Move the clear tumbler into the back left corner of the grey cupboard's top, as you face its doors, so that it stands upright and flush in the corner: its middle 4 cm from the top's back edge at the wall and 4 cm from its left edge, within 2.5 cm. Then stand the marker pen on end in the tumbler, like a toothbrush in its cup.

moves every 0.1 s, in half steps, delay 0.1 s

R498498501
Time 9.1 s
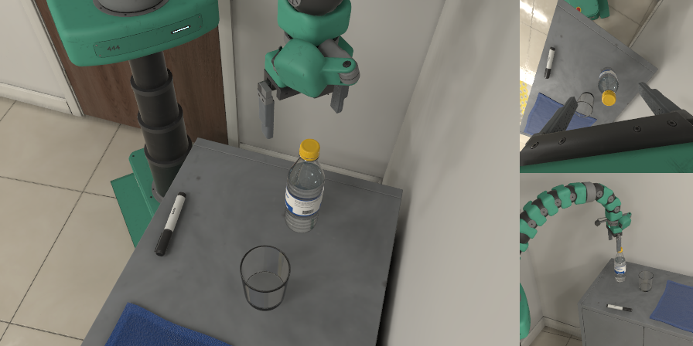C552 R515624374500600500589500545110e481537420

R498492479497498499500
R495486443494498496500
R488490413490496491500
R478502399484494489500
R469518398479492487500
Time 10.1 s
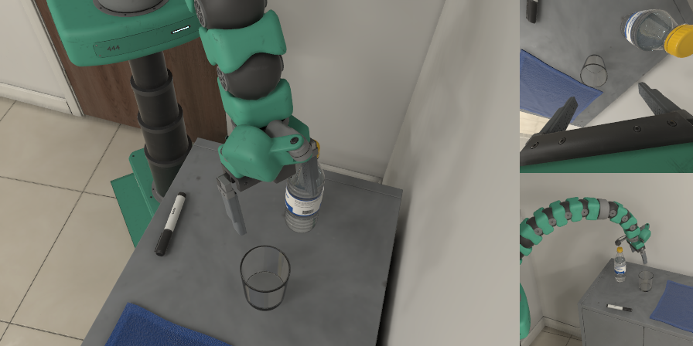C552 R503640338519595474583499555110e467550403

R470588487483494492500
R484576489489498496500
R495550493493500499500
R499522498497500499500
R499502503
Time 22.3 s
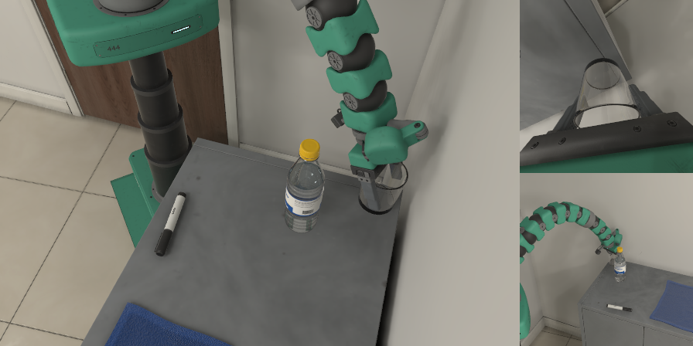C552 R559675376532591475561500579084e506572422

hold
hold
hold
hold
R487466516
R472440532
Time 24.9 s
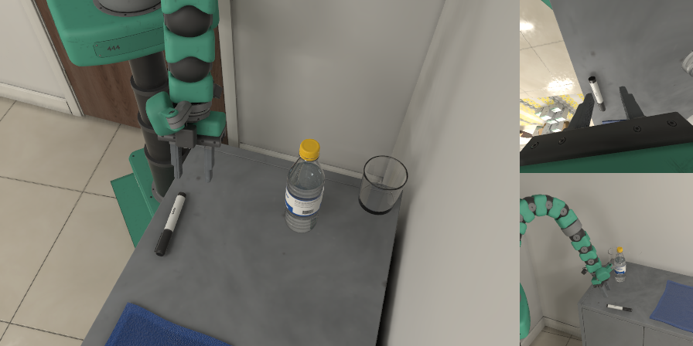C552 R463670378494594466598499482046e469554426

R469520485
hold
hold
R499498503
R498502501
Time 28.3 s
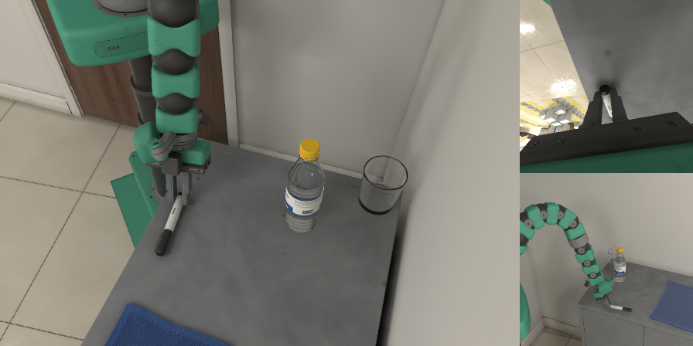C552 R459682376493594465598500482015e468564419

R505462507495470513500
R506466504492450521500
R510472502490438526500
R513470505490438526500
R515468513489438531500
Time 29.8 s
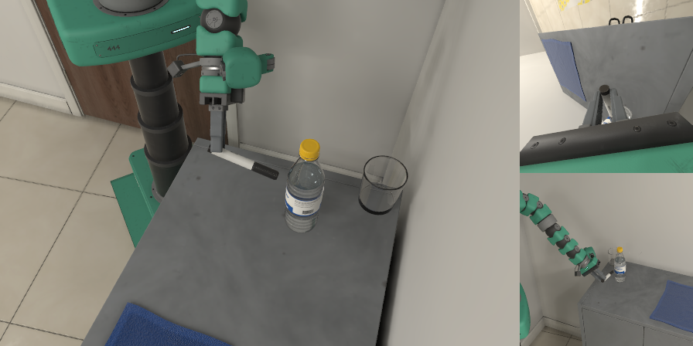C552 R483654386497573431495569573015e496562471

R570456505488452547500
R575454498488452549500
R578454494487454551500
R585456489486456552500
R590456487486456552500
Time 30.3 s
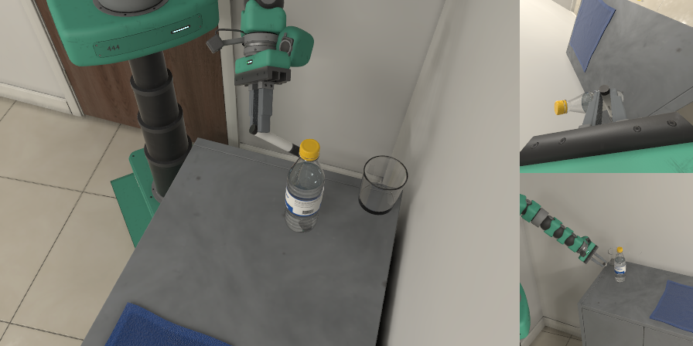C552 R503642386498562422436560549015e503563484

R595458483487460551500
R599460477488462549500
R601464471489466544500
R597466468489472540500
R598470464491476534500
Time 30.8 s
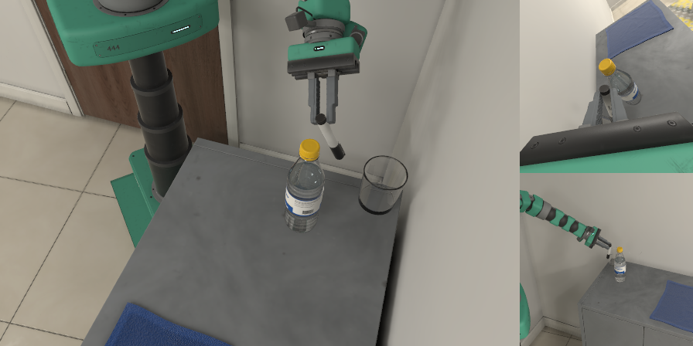C552 R530632380499552414406528518015e510560478

R597472462493480529500
R583484464494486520500
R568498470496490511500
R542508482498494505500
R516506491
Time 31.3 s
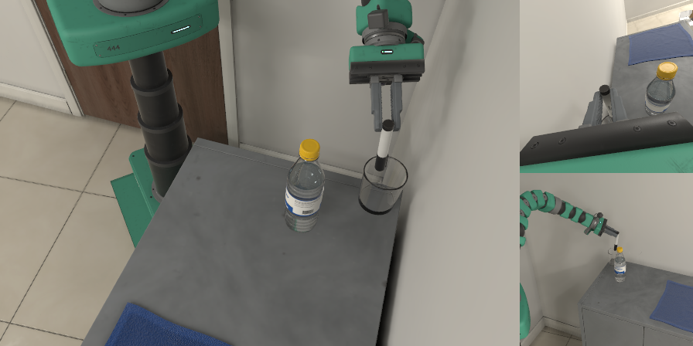C552 R550628372500547412401511506015e517562466

hold
R498498501
hold
R498520501
R499558503
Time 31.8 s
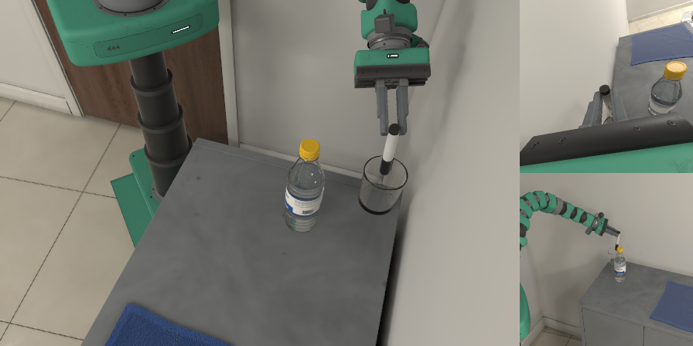C552 R550630372500547412401511506015e517564465

R501582502
R501584502
R499568503
R498552501
R499534503
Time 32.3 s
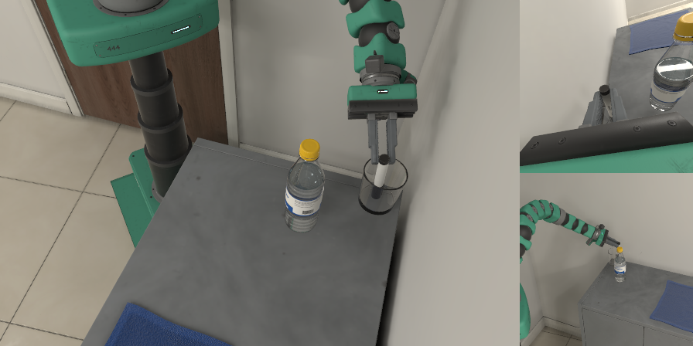C552 R550650372500547412401511506015e519579463

hold
hold
R500496500
R500498500
hold
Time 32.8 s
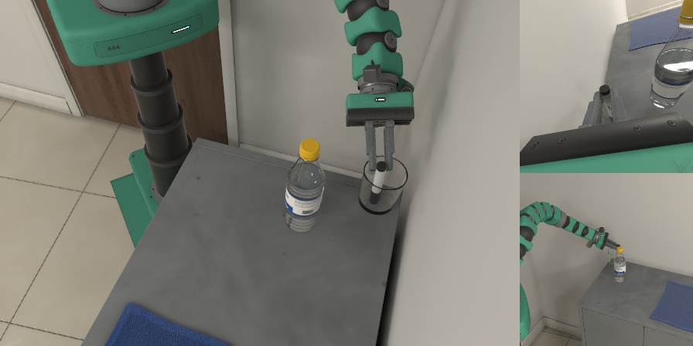C552 R550652372500547412401511506015e519580462

R498500501
R500504500
R500506500
R500498500
hold
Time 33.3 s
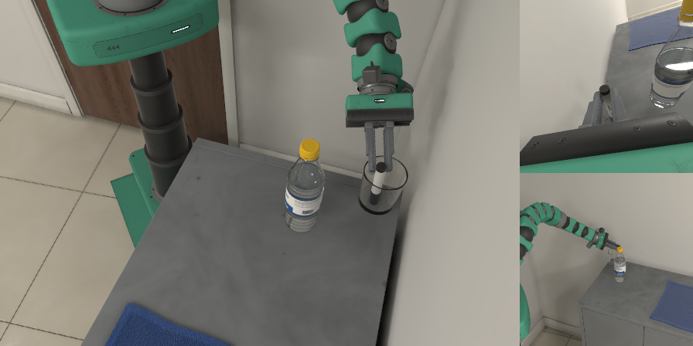C552 R550652372500547412401511506015e519581462

hold
hold
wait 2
R500498500500500500540
R500494504501500502540
R499480529504500500535
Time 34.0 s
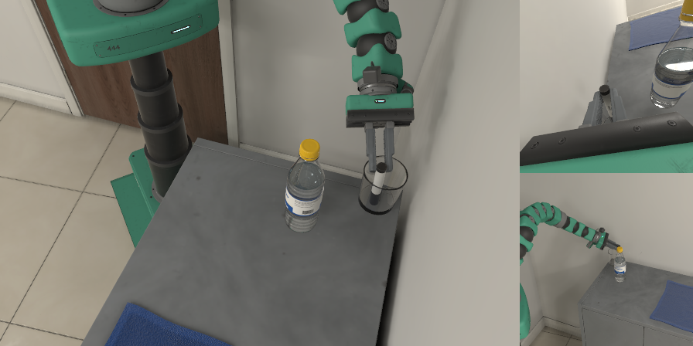C552 R550653372500547412401511506039e519580462

R500464555511500500510
R502454569522500499500
R502454569530502500505
R502452569535502500500
R504454570537502499500
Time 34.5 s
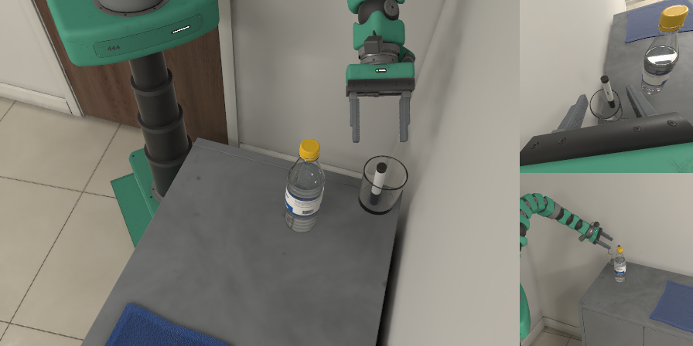C552 R550643386500562421401510507069e518559470

R504456568532502499500
R500458561524500500500
R499474538513500501500
hold
hold
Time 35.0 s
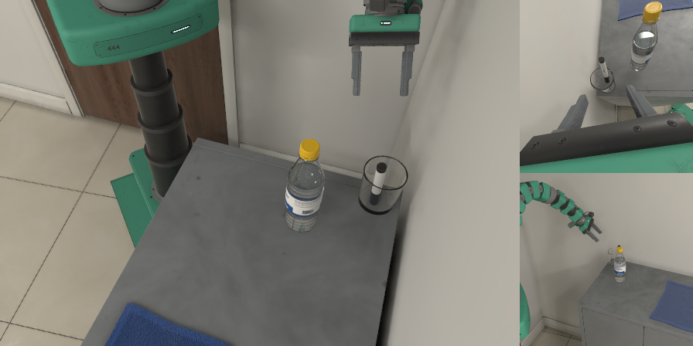C552 R550634400501577436401508509069e513545470

R498498501
hold
hold
hold
hold
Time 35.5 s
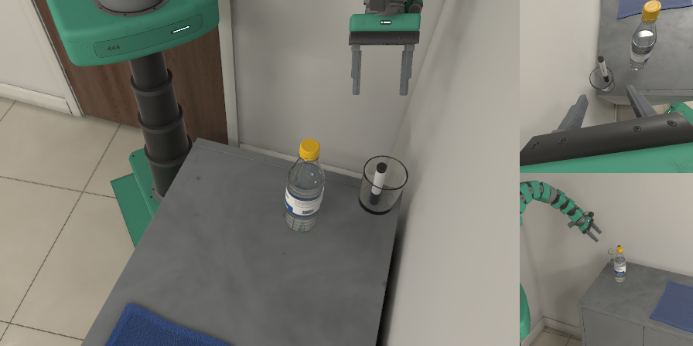C552 R550634400500577436401508509069e513545470

hold
hold
hold
hold
hold
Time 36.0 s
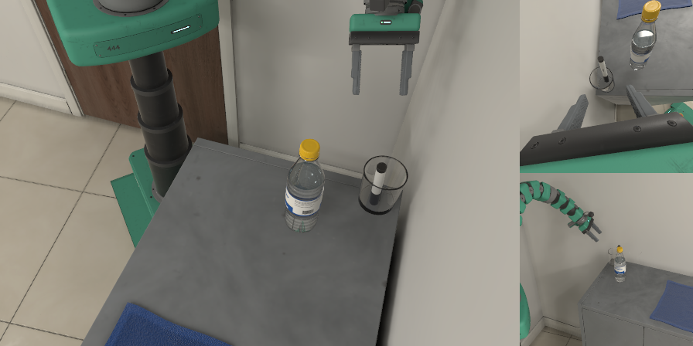C552 R550634400500577436401508509069e513545470

done
